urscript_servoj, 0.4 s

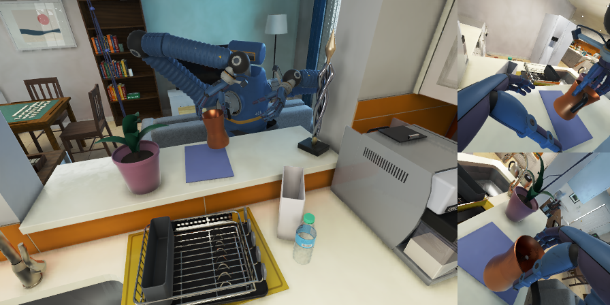R joints 26 139 -1 133 120 -113 144, 293 -500 362, -5 -3 -100, -50 -87 5, 93, tips 13 -4 145, 23 105 142, 4 103 144, -10 99 139. L joints 105 17 -75 124 74 -44 118, 365 -302 353, -50 -72 -48, -85 51 12, 116, tips 15 26 139, 23 -110 142, 6 -110 142, -10 -111 137. Torso joints 338. Camera 1039 -1094 755, -64 56 -52, 68 73 -4
servoj([0.4624, 2.4187, -0.0154, 2.3203, 2.0916, -1.9770, 2.5092]) # right
rq_move(52) # right
set_thumb([0.013, -0.004, 0.145]) # right
set_index([0.023, 0.105, 0.142]) # right
set_middle([0.004, 0.103, 0.144]) # right
set_ring([-0.010, 0.099, 0.139]) # right
servoj([1.8273, 0.2963, -1.3075, 2.1662, 1.2852, -0.7747, 2.0618]) # left
rq_move(0) # left
set_thumb([0.015, 0.026, 0.139]) # left
set_index([0.023, -0.110, 0.142]) # left
set_middle([0.006, -0.110, 0.142]) # left
set_ring([-0.010, -0.111, 0.137]) # left
set_torso([0.338])

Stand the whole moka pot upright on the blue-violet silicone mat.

servoj([0.4376, 2.4190, -0.1298, 2.3742, 1.9197, -1.9681, 2.5518]) # right
rq_move(84) # right
set_thumb([0.014, 0.037, 0.147]) # right
set_index([0.019, 0.069, 0.142]) # right
set_middle([0.007, 0.085, 0.142]) # right
set_ring([-0.011, 0.096, 0.139]) # right
servoj([1.8276, 0.2972, -1.3062, 2.1651, 1.2893, -0.7746, 2.0582]) # left
set_middle([0.006, -0.111, 0.142]) # left
set_ring([-0.010, -0.110, 0.137]) # left
